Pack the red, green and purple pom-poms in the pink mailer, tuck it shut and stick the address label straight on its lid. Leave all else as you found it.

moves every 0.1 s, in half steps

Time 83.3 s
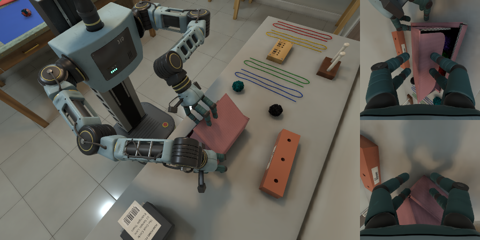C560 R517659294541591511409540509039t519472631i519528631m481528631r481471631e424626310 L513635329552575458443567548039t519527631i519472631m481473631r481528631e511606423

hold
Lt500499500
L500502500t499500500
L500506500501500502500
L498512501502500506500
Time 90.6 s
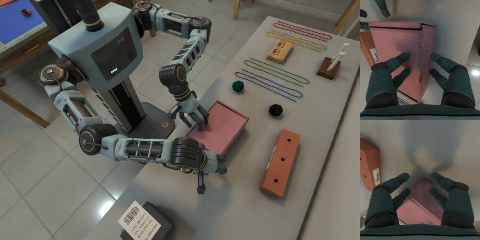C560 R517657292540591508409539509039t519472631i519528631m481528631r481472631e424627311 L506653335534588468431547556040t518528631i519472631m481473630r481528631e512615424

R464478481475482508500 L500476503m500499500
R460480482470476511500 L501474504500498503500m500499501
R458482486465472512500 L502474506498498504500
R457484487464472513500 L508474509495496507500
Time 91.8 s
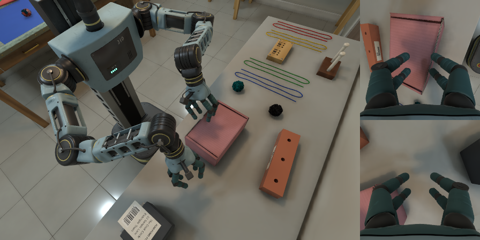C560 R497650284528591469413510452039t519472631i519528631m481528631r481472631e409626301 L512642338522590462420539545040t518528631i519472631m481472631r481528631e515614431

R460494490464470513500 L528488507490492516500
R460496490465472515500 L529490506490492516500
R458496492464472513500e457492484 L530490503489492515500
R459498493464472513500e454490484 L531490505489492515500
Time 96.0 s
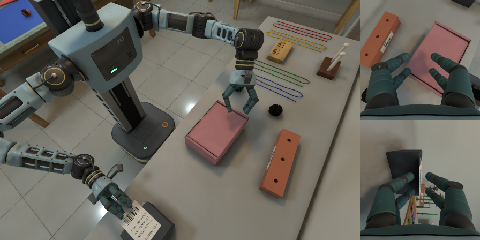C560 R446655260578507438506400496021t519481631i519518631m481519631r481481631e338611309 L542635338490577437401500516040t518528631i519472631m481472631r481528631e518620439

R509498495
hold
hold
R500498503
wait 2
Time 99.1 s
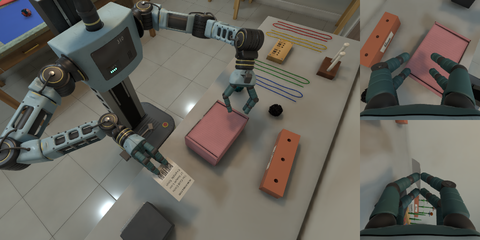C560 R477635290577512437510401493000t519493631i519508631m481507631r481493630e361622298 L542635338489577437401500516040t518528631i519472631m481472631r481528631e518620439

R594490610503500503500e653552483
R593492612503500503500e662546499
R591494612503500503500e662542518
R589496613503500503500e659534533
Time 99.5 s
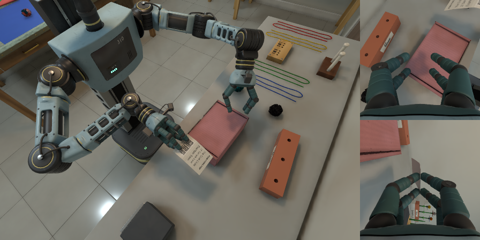C560 R491634306576515437511401491000t519493631i519508631m481507631r481493630e388630296 L542635338489577437401500516040t518528631i519472631m481472631r481528631e518620439

R587502615504500505500e654526548
R586506616504500505500e648520562
R585508615504502505500e636516573
R574516603508502509500e614514575
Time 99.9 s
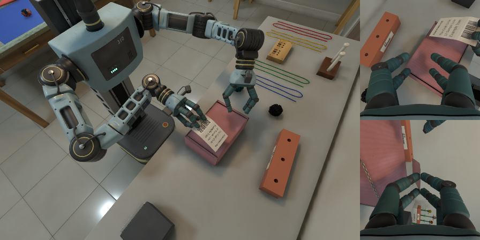C560 R508635328574519436515402488000t519493631i519508631m481507631r481493630e414635306 L542635339489577437401500516040t518528631i519472631m481472631r481528631e518620439

R561524588512502514500e589510568
R540534558517500520500
R522540534520498523500
R509536513518498521500
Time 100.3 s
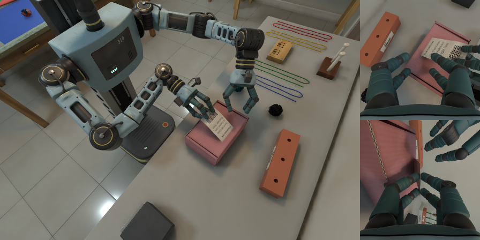C560 R515641338571533438526406479000t519493631i519508631m481507631r481493630e426636316 L542635339489577437401500516040t518528631i519472631m481472631r481528631e518620439

R501528504515498517500
R498516501509500511500
hold
hold
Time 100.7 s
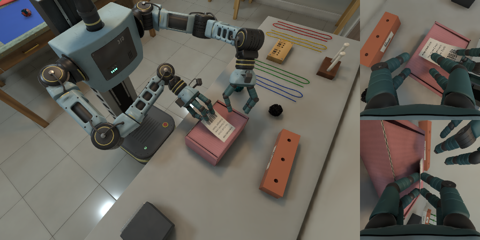C560 R516644338569541440531409474000t519493631i519508631m481507631r481493630e427637317 L542635339489577437401500516040t518528631i519472631m481472631r481528631e518620439

hold
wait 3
R497498497
hold
hold
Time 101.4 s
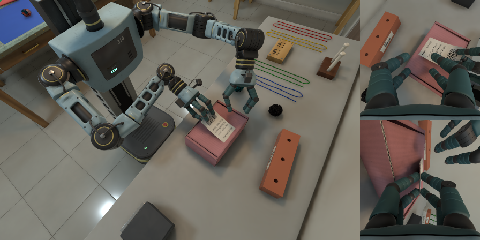C560 R516644338569541440531409474000t519493631i519508631m481507631r481493630e426637317 L542635339489577437401500516040t518528631i519472631m481472631r481528631e518620439

hold
hold
R498500501501500502500 L492502491502504499500t500488500i500512500m500512500r500488500
R500502500504500505500 L486506481502510499500
R499504498507500508500 L474514461502518499500t500488500i500512500m500512500r500488500
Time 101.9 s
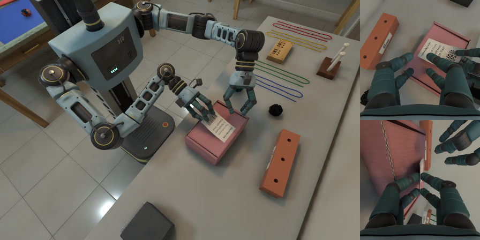C560 R516645338568543440533410473000t519493631i519508631m481507631r481493630e426637317 L541636337487577437402500519021t518518631i519481631m481481631r481519631e517619437

R499506498511500509500 L467520447503526500500t500497499i500505499m500506498r500495499
R499506498511500509500 L462526435504530499500t500490496i500515494m500516493r500485494
R499504498508498509500 L460530434503530497500t500496499i500505498m500506498r500495498
R499502498 L463532442503524497500t500491497i500513495m500514495r500487495
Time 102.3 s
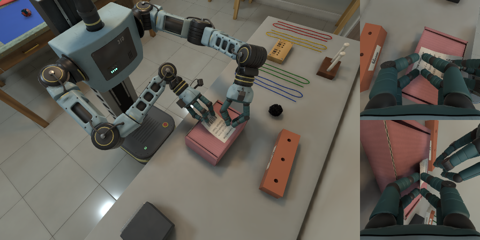C560 R516646337566550443538413468000t519493631i519508631m481507631r481493630e427638317 L535641326477578442407499536003t518511629i519491628m481492628r481509628e512617425

L467534457502518499500t500505502i500494503m500494503r500506503
L478532474502510499500t500498500i500504500m500503500r500496500
L487528488t500505502i500492503m500492503r500506503
L493522495i500495502
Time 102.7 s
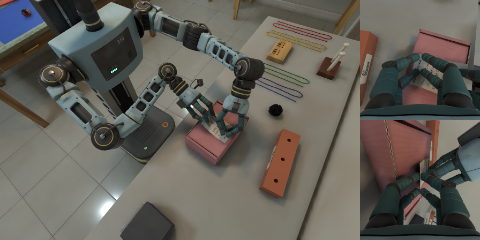C560 R516646337566550444539413468000t519493631i519508631m481507631r481493630e427637317 L531646321474579444409499542003t518511630i519492629m481492629r481509629e508617417

L497514500m500494502
hold
Lm500496502r500502501
L498506501
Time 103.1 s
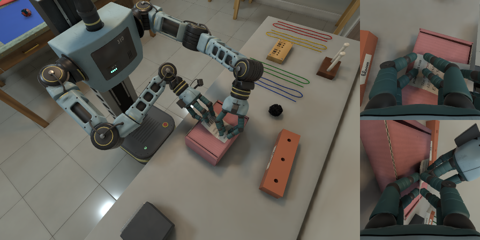C560 R516646337566550443539413468000t519493631i519508631m481507631r481493630e427637317 L531647321474579444409500542011t518514630i519487631m481489630r481512630e507617417

Lm500495503r500503501
Lm500494503
hold
Rt500501500m500499500r500501500 Lm500493503r500503501
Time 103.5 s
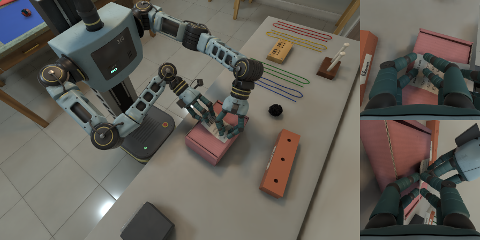C560 R516646337566550443539413468000t519493631i519508631m481507631r481493630e427638317 L531647321474579444409500542011t518514631i519487631m481489630r481513631e507617417

Rt500501500i500501500m500501500r500500499 Lm500492503
Rt500498500i500502500m500502500r500498500
Rt500495500i500505500m500504500r500496500 Lm500491503
Rt500491500i500507500m500507500r500492500
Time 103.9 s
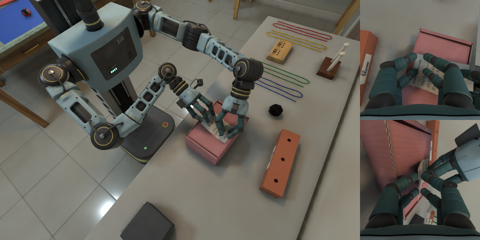C560 R516646337566550444539413468004t519490631i519510631m481509631r481490631e427638317 L531647321474579444409500542011t518514631i519487631m481489630r481514631e507617417

Rt500491500r500491500 Lm500490504
Rt500493499m500505500r500492500 Lm500489504
Rr500494500
Lm500488504
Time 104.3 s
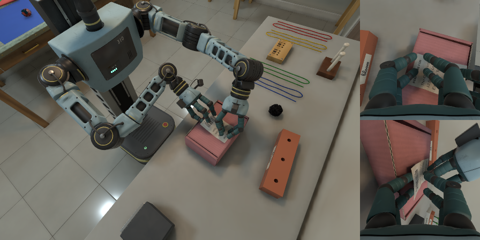C560 R516646337566550443538413468018t519481631i519515631m481515631r481481631e427638317 L531647321474579444409500542011t518514631i519487631m481489630r481515631e507617417

Rt500502499i500497499m500497499r500502499 Lm500487504
Rt500503500m500496499r500505499
R495498504 Lm500486504
hold
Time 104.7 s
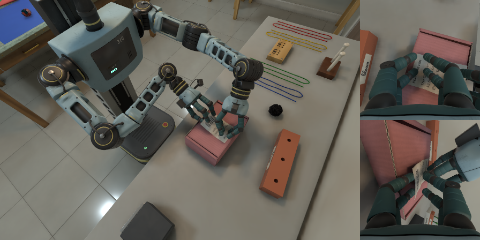C560 R516646337566550443538413468013t519484631i519513630m481512630r481484630e427638317 L531647321474579444409500542011t518514631i519487631m481489630r481515631e507617417

R495498504i500499500 Lm500485504
R495498504t500501500i500499500 Lr500501500
R494498505m500499500r500502500 Lm500484504
Ri500499500 Lm500484504r500500501
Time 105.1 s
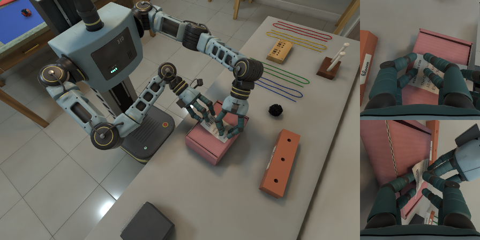C560 R516646337566550443538413468011t519484631i519512630m481511630r481485631e427638317 L531647321474579444409500542011t518514631i519487631m481488630r481515631e507617417

R494498505t500502500i500499500m500499500 Lm500484504r500499500
Rt500500501i500504501m500505501r500500501 Lm500484504
R494500502m500505501 Lm500484504
R494500502t500499500r500499500 Lr500499499
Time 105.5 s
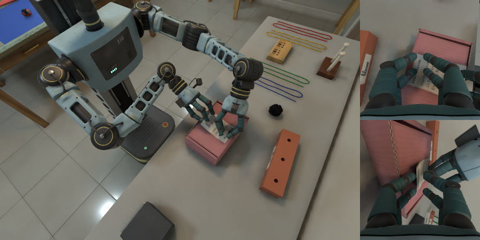C560 R515646338566550444538413468013t519484632i519514631m481514631r481484632e427638317 L531647321474579444409500542011t518514631i519487631m481485631r481515631e507617417

R495500504r500500499
hold
R498500501
R497500503
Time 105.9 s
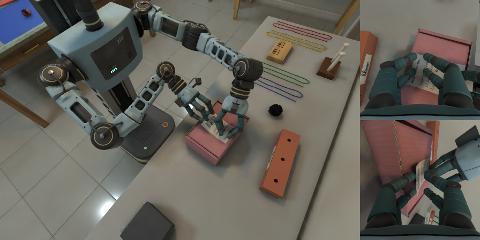C560 R514646339566550444538413468015t519484631i519515631m481515631r481484631e427638317 L531647321474579444409500542011t518514631i519487631m481484631r481514631e507617417

R495500504 Lm500488503
R494498505
R492498507 Lm500489503
R485496510
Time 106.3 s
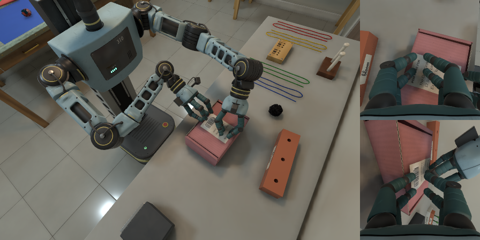C560 R513646340566550443538413468015t519484631i519515631m481515631r481485631e427638317 L531647321474579444409500542011t518514631i519487631m481484631r481514631e507617417

R479496518e500498500
R476494521e502494499 Lm500490503
R477494520500502500500e502496499
R483496515e501500502
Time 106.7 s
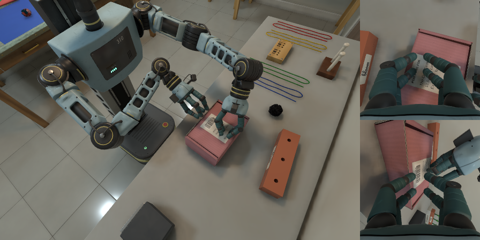C560 R509645343566550443538413468015t519484631i519515631m481515631r481485631e427637317 L531647321474579444409500542011t518514631i519487631m481485631r481514631e507617417

Lm500490503
Lm500490503
Lm500491503
hold
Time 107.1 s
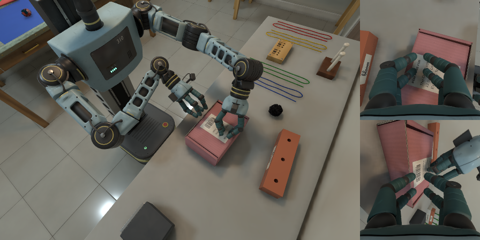C560 R509645344565550443538413468015t519484631i519515631m481515631r481485631e427638318 L531647321474579444409500542011t518514631i519487631m481485631r481514631e507617417

hold
hold
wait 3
R492496488501500502500 L500504500t500508500i500491500m500480502r500508500
R482490473503500503500 L500498500500498500500m500479502
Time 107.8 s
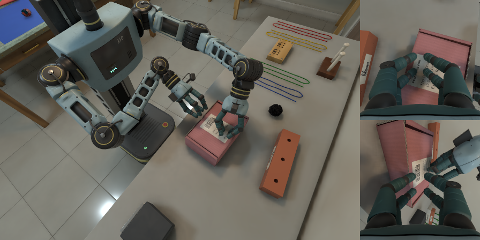C560 R508644343565550443538413468015t519484631i519515631m481515631r481485631e427638317 L531647321474579444409500542014t518515631i519485631m481485631r481515631e507617417

R465480448504500505500 L500492500498492501500i500493500m500478501
R452470427505500506500 L500488503498482501500
R439462412507500508500 L498486504497470500500m500495500
R432456405508500509500e420480440 L495488504496462501500m500508499
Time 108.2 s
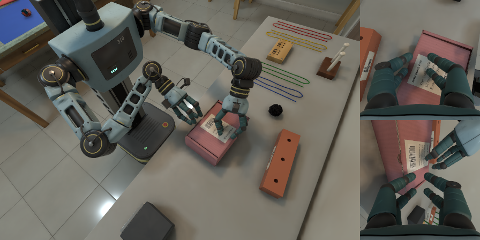C560 R503641334564554445541416465015t519484631i519515631m481515631r481485631e418637310 L532646321478579443407500536027t518522631i519478631m481465632r481522631e510618420

R431456401508500509500e414476442 L497494505494458500500m500512499
R430456399508502509500 L498498504494456500500
R433458402508502509500 L500500503496454501500m500507499
R438460408508502509500 L498498501496454501500e507514520
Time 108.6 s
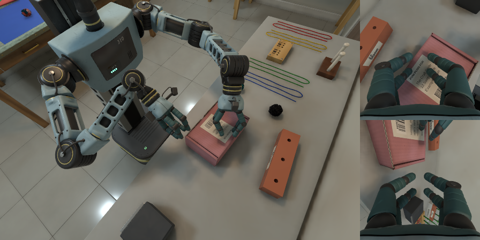C560 R490633315561560448546420461015t519484631i519515631m481515631r481484631e403633300 L532645321496577436400501507028t518522631i519478631m481476631r481522631e513621428

R449468427505500509500 L498500501496452501500
R462478448 L500500503494454500500
R479488473 L500502503494458500500
R491494489501502502500 L500506503496464501500
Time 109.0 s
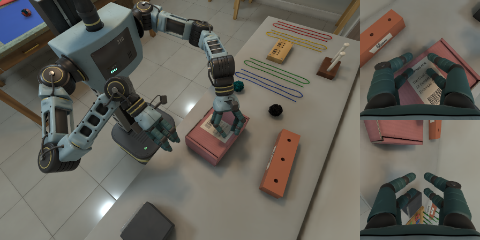C560 R482629304558564450549423459015t519484631i519515631m481515631r481484631e393631297 L532645321514575436402501480028t518522631i519478631m481478631r481522631e514623430

L500512503497474500500
L500516503498482501500
L498514501
hold
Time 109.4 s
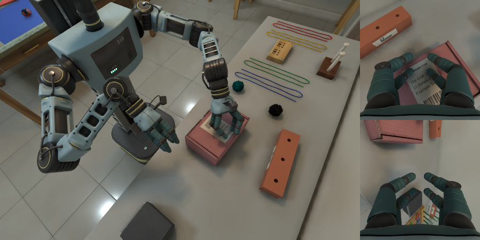C560 R482629304558565450549424458015t519484631i519515631m481515631r481484631e393630297 L533647321522574437405500468028t518522631i519478631m481478631r481522631e514623430

L497504503
L497498505500498500500
L486492515500496500500
L476488524500494500500
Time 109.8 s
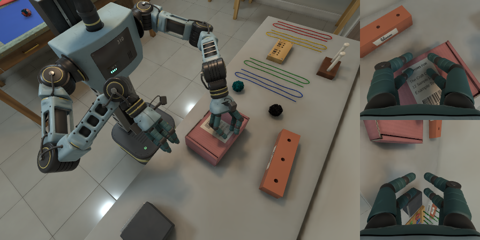C560 R482629304558565450549424458015t519484631i519515631m481515631r481484631e394630297 L532647322523574437406500466028t518522631i519478631m481478631r481522631e514623431

L465492533500494500500
L462502533500492500500
L473510527501492502500
L482516516501494502500
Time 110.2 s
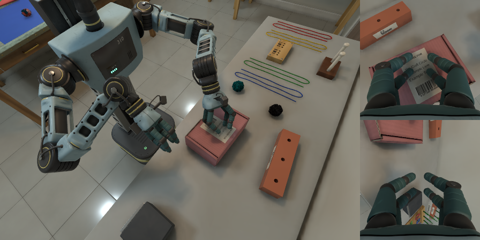C560 R482629304558564450549424458015t519484631i519515631m481515631r481484631e394630297 L527646326525574438407500463028t518522631i519478631m481478631r481522631e516624435

hold
L495506504
L495502504
L494496508
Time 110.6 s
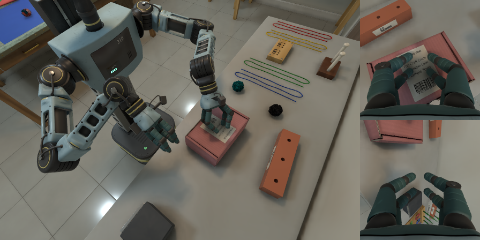C560 R482629304558564450549424458015t519484631i519515631m481515631r481484631e394630297 L526647327527574439408501461028t518522631i519478631m481478631r481522631e516625435

L485490516500498503500
L471486525
L464494532500496500500
L464504532500496500500
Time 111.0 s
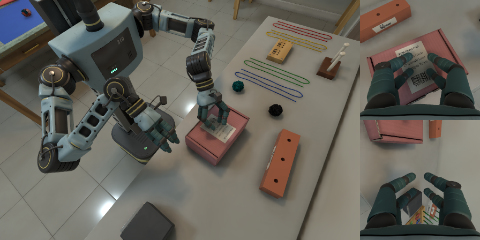C560 R482629304558565450549424458015t519484631i519515631m481515631r481484631e394630297 L522646331527574439408500460028t518522631i519478631m481478631r481522631e517625438

L474514522500496500500
L486514515500496500500
L495510507
hold
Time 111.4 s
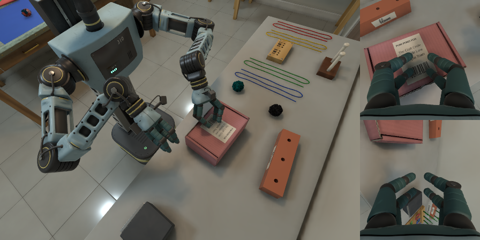C560 R482629304558565450549424458015t519484631i519515631m481515631r481484631e394630297 L519647334529574439409500458028t518522631i519478631m481478631r481522631e517626440

L498500501
L498492501
L498486501
L498482501
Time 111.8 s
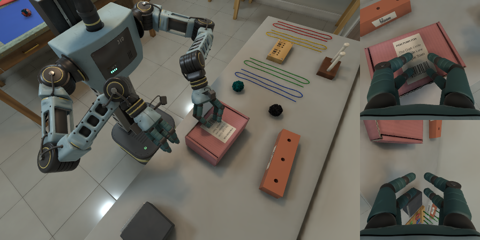C560 R482629304558565450549424458015t519484631i519515631m481515631r481484631e394631297 L519647334529574440409500457028t518522631i519478631m481478631r481522631e517625440

R498498501
L498492501
hold
hold
